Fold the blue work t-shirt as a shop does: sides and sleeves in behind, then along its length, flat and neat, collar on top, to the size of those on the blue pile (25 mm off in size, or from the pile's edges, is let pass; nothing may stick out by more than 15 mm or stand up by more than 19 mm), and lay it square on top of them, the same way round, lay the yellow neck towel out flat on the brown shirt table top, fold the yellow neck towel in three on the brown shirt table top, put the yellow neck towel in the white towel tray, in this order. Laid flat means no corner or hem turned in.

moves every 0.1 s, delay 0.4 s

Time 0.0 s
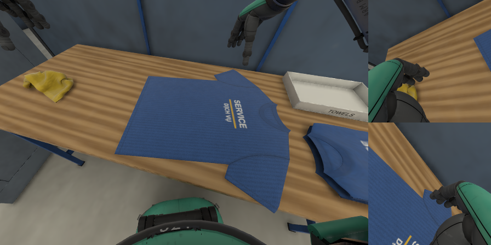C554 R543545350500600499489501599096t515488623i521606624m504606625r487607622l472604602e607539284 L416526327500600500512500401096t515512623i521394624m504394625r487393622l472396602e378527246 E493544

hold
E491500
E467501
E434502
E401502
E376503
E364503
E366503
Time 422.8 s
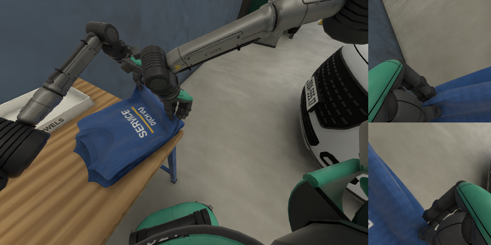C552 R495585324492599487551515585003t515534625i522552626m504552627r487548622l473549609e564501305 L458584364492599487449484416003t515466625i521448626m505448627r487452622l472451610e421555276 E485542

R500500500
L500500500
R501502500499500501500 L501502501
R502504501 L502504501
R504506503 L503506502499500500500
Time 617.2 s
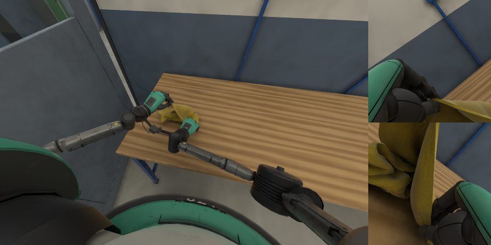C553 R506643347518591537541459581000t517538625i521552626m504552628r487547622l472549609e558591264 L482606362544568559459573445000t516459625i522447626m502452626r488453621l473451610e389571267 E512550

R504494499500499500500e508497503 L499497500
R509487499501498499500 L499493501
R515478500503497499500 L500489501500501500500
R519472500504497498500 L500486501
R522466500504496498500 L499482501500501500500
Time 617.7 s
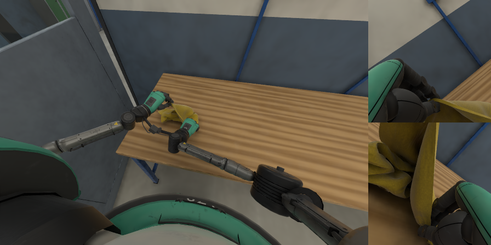C553 R506642346518591537541459582000t517538625i521552626m504552628r487547622l472549609e560590265 L481605362544568559459573445000t516459625i522447626m502452626r488453621l473451610e389571267 E512550

R522462500505495498500e534490500 L499480501
R522461501505494498500e534487500 L500479501
R521461502506494498500e532486499 L501479501501500499500
R521460502506495498500e530486498 L503478500502499498500
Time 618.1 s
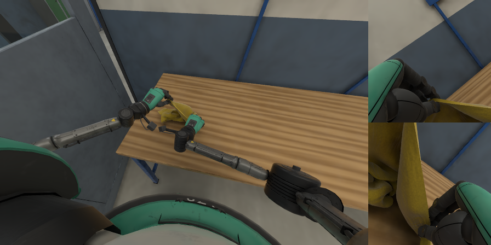C553 R514631347518589542536454581000t517538625i521552626m504552628r487547622l472549609e571589264 L481600362544568558459573446000t516459625i522447626m502452626r488453621l473451610e387566268 E512550

R521460503506495498500e529485498 L505477500502499498500
R520460504507494498500 L507476501502499499500
R520459504507494497500 L509476502502498499500
R519459504507494497500 L510475501503498498500
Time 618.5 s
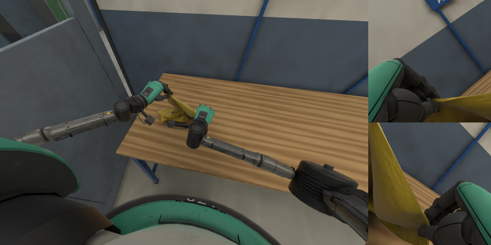C553 R522613348517584551528446580000t517538625i521553626m504552628r487547622l472549609e584583264 L482591363545567559460574447000t516459625i522447626m503452626r488453621l473451610e385561270 E512550

R518459504507494498500e524481496 L510474501503498498500
R516458504507494498500e523480496 L509473501
R515457504507495499500e520481495 L509472501502499498500
R514457503507496499500e518482495 L508470501503498498500
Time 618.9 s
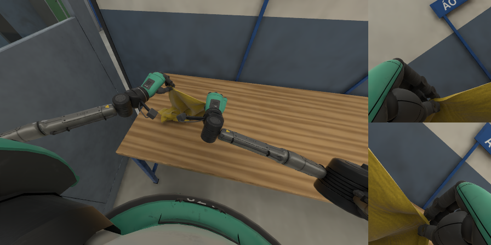C553 R530596350515578560519438576000t518539625i521554626m504552628r487547622l472549609e595576262 L486581363545564562463577448000t516459625i522446627m503452626r488453621l473451610e385559273 E512550

R513457503507496499500e516482495 L507469501503498498500
R512457503507496499500e515483495 L508468501503498498500
R512455503508496499500e514483495 L508466501504498498500
R512456503508496499500e513483495 L507466501504498498500
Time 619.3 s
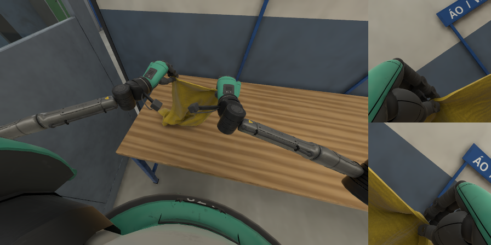C553 R536577351511572569512430571000t518539625i521554626m504552627r487547622l472549609e604568260 L490569363545561565466580450000t516459625i522446627m503452626r488453621l473451610e386557277 E512550

R511455503507496500500e512483496 L507464501504498498500
R510455502507497500500e511483496 L506463501503498498500
R510455501508497499500e509483496 L506462501503498498500
R509454502508497499500e509483496 L506460501504498498500
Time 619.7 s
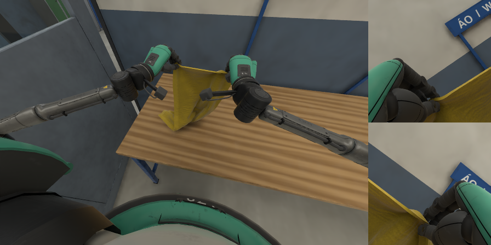C553 R541559353508564577506423563000t518539625i521554626m504552627r487547622l472549609e610561259 L493555364545556569470583453000t516458625i522446627m503452626r488453621l473451610e388555281 E512550

R509455501507496500500e508485496 L505461500504498497500
R509455501507497500500e506485498 L504460500504498497500
R508455501507498500500e505485500 L504458501505498497500
R508454501507498500500e503484501 L504456501505498497500
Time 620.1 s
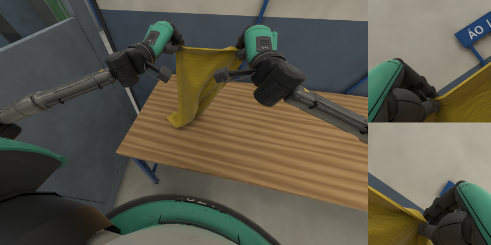C553 R544540354504555583503417555000t518540625i521554626m504552627r487547622l472549609e614554257 L496539364545551573473586456000t516458625i522446627m503452626r488453621l473451610e391553286 E512550

R507454500507498501500e503485501 L503456501505498498500
R507453500507498501500 L503454501505498498500
R507454500507498500500 L503454501505498497500
R506457500506498500500 L502456501505498497500e511487513
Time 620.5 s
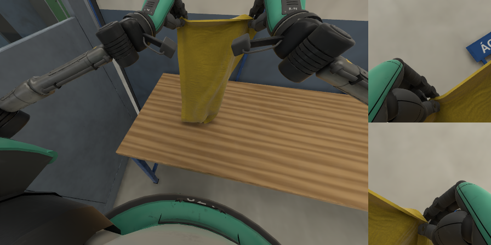C553 R547521354501547588500412547000t518540625i521555626m504551627r487547622l472549609e616547257 L498521364545545577478589461000t516458625i522446627m503452626r488453621l473451610e395550292 E512550

R505462500505498500500 L501460501505499497500
R504469499505499501500 L500468501504499498500
R504478499504499501500 L500477500
R503488500 L499487501501499499500
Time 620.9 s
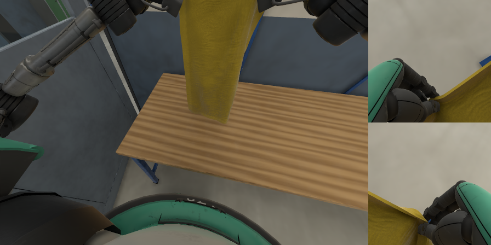C553 R549502354498539592499408539000t518540625i521555626m504551627r487547622l472549609e616541258 L500502364544538581482592466000t516458625i522446627m503452626r488453621l473451610e400545298 E512550

L499495501
hold
hold
hold
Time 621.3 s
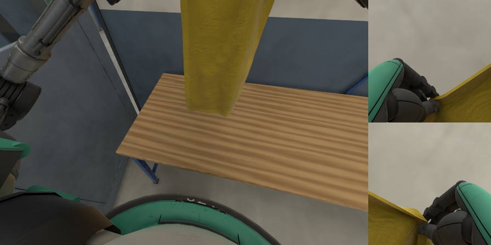C553 R550492354496534594498406534000t518541625i521555627m504551627r487547622l472549609e616539259 L501492364544535583484594469000t516458625i522446627m503452626r488453621l473451610e403542301 E512550

hold
R502499501
hold
hold
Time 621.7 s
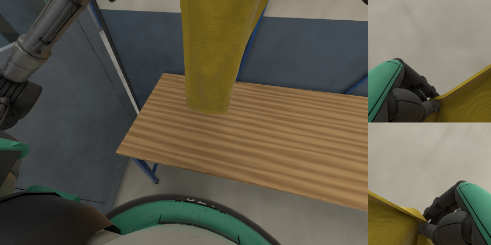C553 R549492354496534594498406534000t518541625i521555627m504551627r487547622l472549609e616539259 L501492364544534583484594470000t516458625i522446627m503452626r488453621l473451610e403542301 E512550

hold
hold
hold
hold
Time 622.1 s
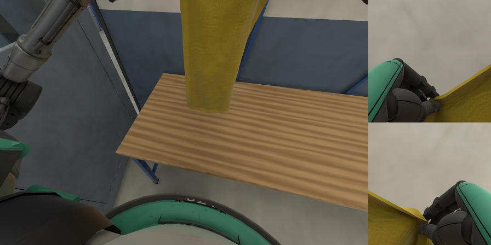C553 R549492354496534594498406534000t518541625i521555627m504551627r487547622l472549609e616539259 L501492364544534583484594470000t516458625i522446627m503452626r488453621l473451610e403542301 E512550

hold
hold
hold
hold
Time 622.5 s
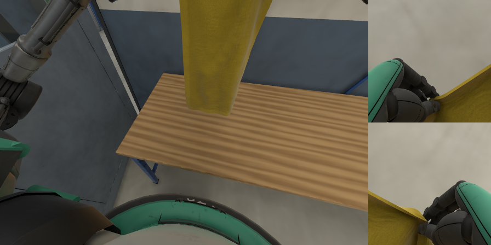C553 R549492354496534594498406534000t518541625i521555627m504551627r487547622l472549609e616539259 L501492364544534583484594470000t516458625i522446627m503452626r488453621l473451610e403542301 E512550

hold
hold
hold
hold
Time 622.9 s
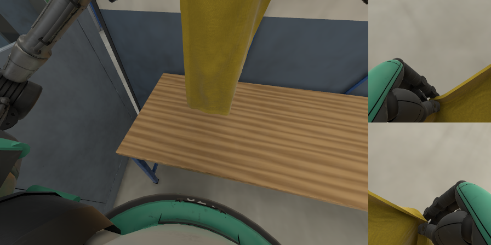C553 R549492354496534594498406534000t518541625i521555627m504551627r487547622l472549609e616539259 L501492364544534583484594470000t516458625i522446627m503452626r488453621l473451610e403542301 E512550

hold
hold
hold
hold
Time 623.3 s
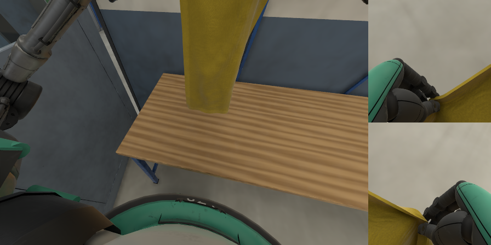C553 R549492354496534594498406534000t518541625i521555627m504551627r487547622l472549609e616539259 L501492364544534583484594470000t516458625i522446627m503452626r488453621l473451610e403542301 E512550

hold
hold
hold
hold
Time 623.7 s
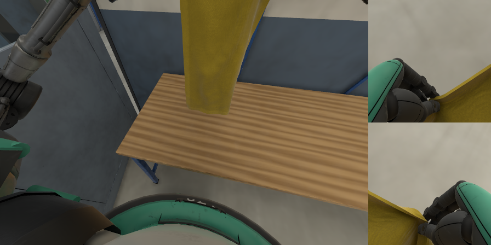C553 R549492354496534594498406534000t518541625i521555627m504551627r487547622l472549609e616539259 L501492364544534583484594470000t516458625i522446627m503452626r488453621l473451610e403542301 E512550

hold
hold
hold
hold
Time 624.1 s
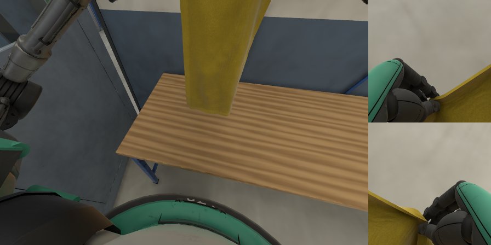C553 R549492354496534594498406534000t518541625i521555627m504551627r487547622l472549609e616539259 L501492364544534583484594470000t516458625i522446627m503452626r488453621l473451610e403542301 E512550

hold
hold
hold
hold
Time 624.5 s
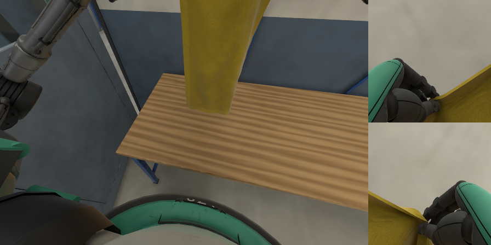C553 R549492354496534594498406534000t518541625i521555627m504551627r487547622l472549609e616539259 L501492364544534583484594470000t516458625i522446627m503452626r488453621l473451610e403542301 E512550

hold
hold
hold
hold
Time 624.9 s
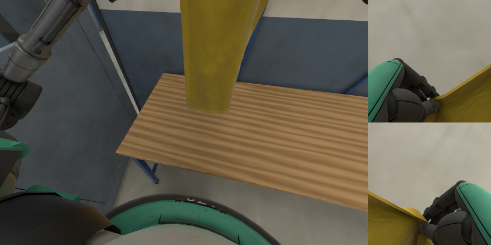C553 R549492354496534594498406534000t518541625i521555627m504551627r487547622l472549609e616539259 L501492364544534583484594470000t516458625i522446627m503452626r488453621l473451610e403542301 E512550

hold
hold
hold
hold
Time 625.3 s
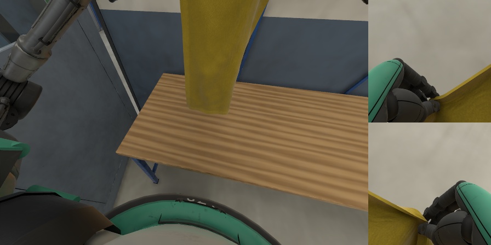C553 R549492354496534594498406534000t518541625i521555627m504551627r487547622l472549609e616539259 L501492364544534583484594470000t516458625i522446627m503452626r488453621l473451610e403542301 E512550

hold
hold
hold
hold
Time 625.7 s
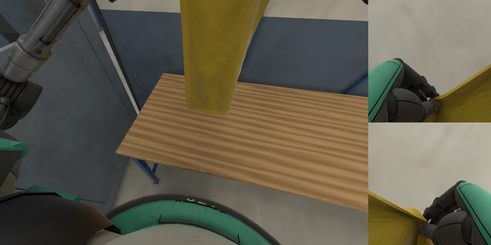C553 R549492354496534594498406534000t518541625i521555627m504551627r487547622l472549609e616539259 L501492364544534583484594470000t516458625i522446627m503452626r488453621l473451610e403542301 E512550

hold
hold
hold
hold
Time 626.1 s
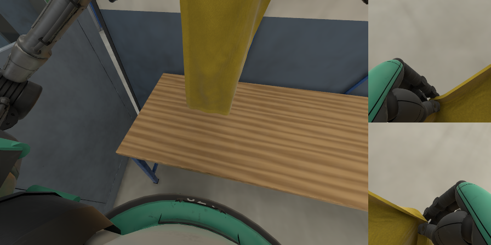C553 R549492354496534594498406534000t518541625i521555627m504551627r487547622l472549609e616539259 L501492364544534583484594470000t516458625i522446627m503452626r488453621l473451610e403542301 E512550

hold
hold
hold
hold
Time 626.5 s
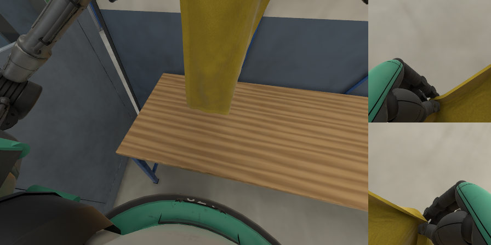C553 R549492354496534594498406534000t518541625i521555627m504551627r487547622l472549609e616539259 L501492364544534583484594470000t516458625i522446627m503452626r488453621l473451610e403542301 E512550

hold
hold
hold
hold
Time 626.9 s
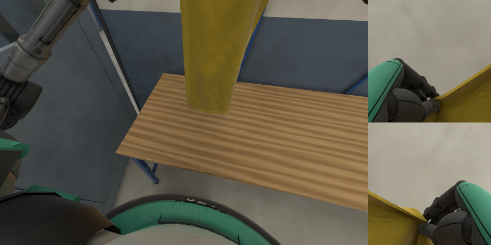C553 R549492354496534594498406534000t518541625i521555627m504551627r487547622l472549609e616539259 L501492364544534583484594470000t516458625i522446627m503452626r488453621l473451610e403542301 E512550

hold
hold
hold
hold
hold
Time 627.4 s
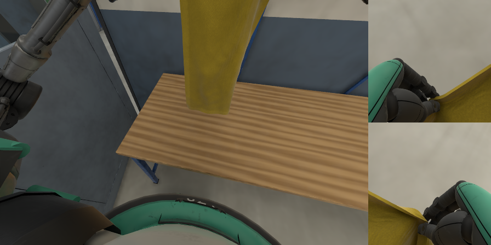C553 R549492354496534594498406534000t518541625i521555627m504551627r487547622l472549609e616539259 L501492364544534583484594470000t516458625i522446627m503452626r488453621l473451610e403542301 E512550

hold
hold
hold
hold
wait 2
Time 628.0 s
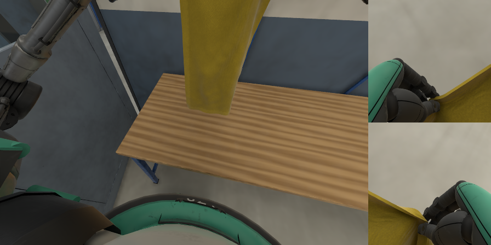C553 R549492354496534594498406534000t518541625i521555627m504551627r487547622l472549609e616539259 L501492364544534583484594470000t516458625i522446627m503452626r488453621l473451610e403542301 E512550

B503499500
B510500501
B518500501
B521500501
B517500501
hold
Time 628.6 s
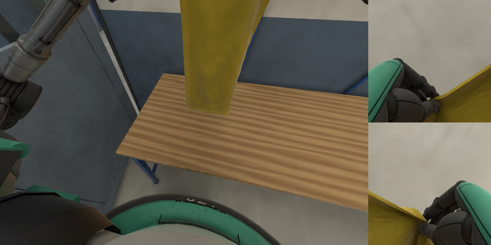C552 R549492354496534594498406534000t518541625i521555627m504551627r487547622l472549609e616539261 L501492364544534583484594470000t516458625i522446627m503452626r488453621l473451610e403542302 E512550

hold
hold
hold
L499500502
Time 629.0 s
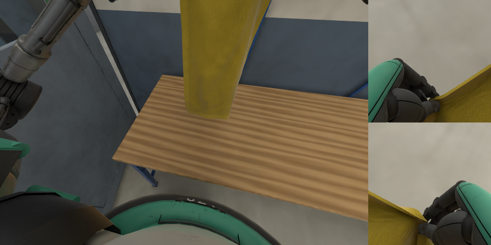C553 R549493354496535594499406535000t518541625i521555627m504551627r487547622l472549609e615539257 L501493365544535583484594469000t516458625i522446627m503452626r488453621l473451610e403542299 E512550

hold
hold
hold
hold
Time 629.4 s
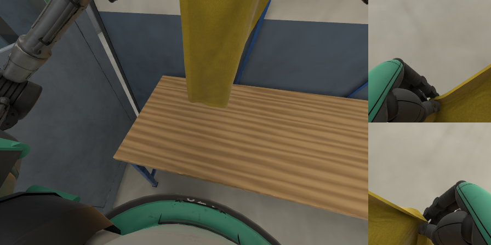C552 R549492354496534594498406534000t518541625i521555627m504551627r487547622l472549609e616539260 L501492364544534583484594470000t516458625i522446627m503452626r488453621l473451610e403542302 E512550

hold
R500500499500500500500 L500500499
hold
R501500502
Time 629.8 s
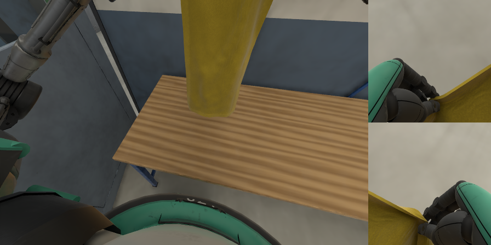C553 R549492354496534594498406534000t518541625i521555627m504551627r487547622l472549609e616539259 L501492364544534583484594470000t516458625i522446627m503452626r488453621l473451610e403542301 E512550

hold
L499499500
hold
hold
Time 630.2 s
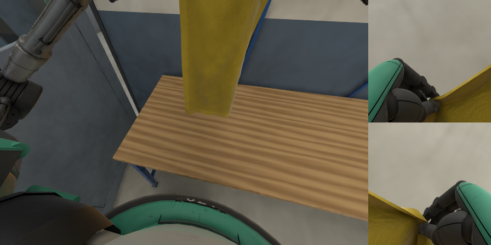C553 R549492354496534594498406534000t518541625i521555626m504551627r487547622l472549609e616539259 L501492364544534583484594470000t516458625i522446627m503452626r488453621l473451610e403542301 E512550

hold
hold
hold
R503500506 L500500506
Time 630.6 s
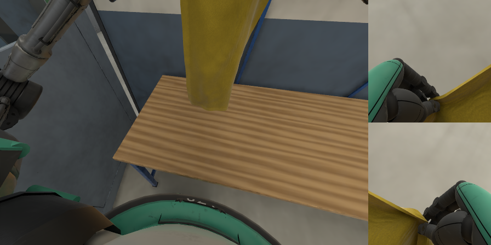C553 R549492354496534594498406534000t518541625i521555626m504551627r487547622l472549609e616539259 L501492364544534583484594470000t516458625i522446627m503452626r488453621l473451610e404542301 E512550

R505500513 L502501513
R507501521 L505501521499500500500
R508501528499501500500 L507502527
R509501533 L507502532500500501500
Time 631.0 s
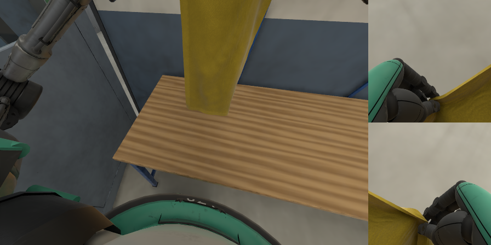C553 R549492355496534594498406534000t518541625i521555626m504551627r487547622l472549609e616539260 L501492365544534583484594470000t516458625i522446627m503452626r488453621l473451610e404542302 E512550

R510501535499500501500 L508502535500500501500
R510501535499500501500e491497512 L508502536e517497510
R511500535e490494513 L509501536499499500500
R511500535499501500500 L508501535
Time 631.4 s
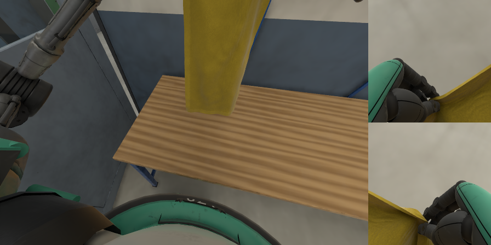C553 R552493365497535594498406535000t518541625i521555626m504551627r487547622l472549609e613539264 L504493375544535583484594469000t516458625i522446627m503452626r488453621l473451610e409543305 E512550

R511501536 L509501535
R510501536 L508503536500500501500
R510501536 L508503536499500501500
R510501535499501501500 L508502536
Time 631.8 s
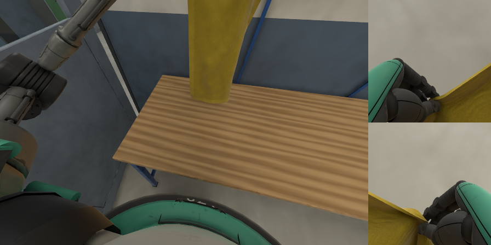C553 R556493380497537593498407537000t518541625i521555626m504551627r487547622l472549609e608537269 L508493390543537582483593467000t516458625i522446627m503452626r488453621l473451610e417541309 E512550

R511501535 L509501535500499500500
R511501535 L509502535
R511502536499501500500e478486515 L508502535499499501500
R510502536 L508503536
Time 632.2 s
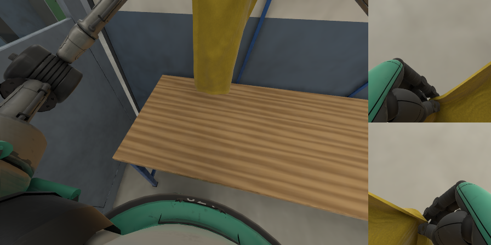C553 R560494395498538592499408538000t518541625i521555626m504551627r487547622l472549609e601536276 L512494405543538582482592466000t516458625i522446627m503452626r488453621l473451610e426538313 E512550

R510501535499500500500 L508502535
R509503533 L508504533499500500500
R508501529499501501500 L509504529499500501500
R506503523 L509507523499500501500
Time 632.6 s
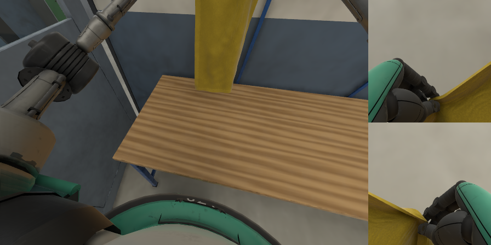C553 R564495410498539592499408539000t518541625i521555626m504551627r487547622l472549609e592531282 L515495420542540582482592465000t516458625i522446627m503452626r488453621l473451610e439533315 E512550

R504500515 L503501516
R503498506 L497494508501499500500
hold
R501499499
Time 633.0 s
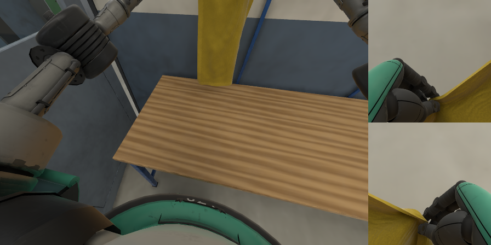C553 R567496422498541591499409541000t518541625i521555626m504551627r487547622l472549609e578523288 L520497433543541580481591463000t516458625i522446627m503452626r488453621l473451610e455522315 E512550

L499500500
hold
hold
hold
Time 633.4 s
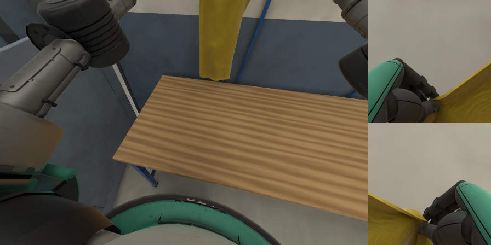C552 R567496424498541591499409541000t518541625i521555626m504551627r487547622l472549609e573520290 L519496435542541581481591464000t516458625i522446627m503452626r488453621l473451610e461518313 E512550

hold
hold
hold
R501500500
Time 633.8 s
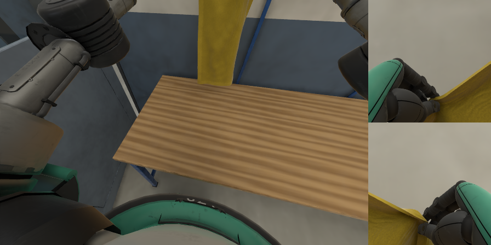C553 R567496424498541591499409541000t518541625i521555626m504551627r487547622l472549609e573520289 L519496435542541581481591464000t516458625i522446627m503452626r488453621l473451610e461518313 E512550

hold
hold
hold
hold
